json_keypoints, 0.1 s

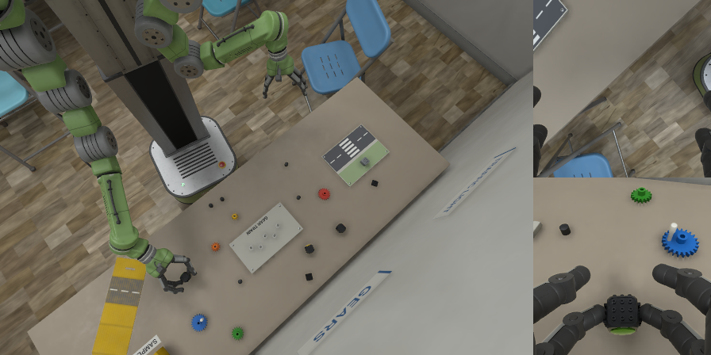R 676 -197 79, 73 33 -60, 42 -91 1, 50, tips 18 -33 147, 18 33 147, -18 21 145, -18 -22 145. L 262 427 213, 33 6 -94, -51 -83 -23, 126, tips 18 74 147, 18 -74 147, -18 -74 147, -18 74 147. Base. Camera 768 48 1163, -24 16 -96, 48 88 2
{"right": {"points": [588.8, -237.5, 150.2, 661.8, -165.9, 78.4, 691.0, -229.1, 78.8], "thumb": [18.4, -33.0, 146.8], "index": [18.4, 32.7, 146.6], "middle": [-18.4, 21.5, 145.2], "ring": [-18.4, -21.8, 145.3]}, "left": {"points": [222.6, 419.0, 326.0, 224.2, 366.2, 195.9, 299.3, 486.8, 229.8], "thumb": [18.4, 74.0, 146.6], "index": [18.4, -74.1, 146.5], "middle": [-18.4, -74.1, 146.5], "ring": [-18.4, 74.1, 146.5]}, "base": [0.0, 0.0, 0.000]}

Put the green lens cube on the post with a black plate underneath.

{"right": {"points": [587.6, -235.3, 163.3, 660.6, -163.5, 91.6, 689.8, -226.8, 92.0], "index": [18.4, 32.8, 146.8], "middle": [-18.4, 3.1, 138.5], "ring": [-18.4, -3.2, 138.5]}, "left": {"points": [222.5, 419.0, 326.0, 224.2, 366.2, 195.8, 299.3, 486.8, 229.9]}, "base": [0.0, 0.0, 0.001]}
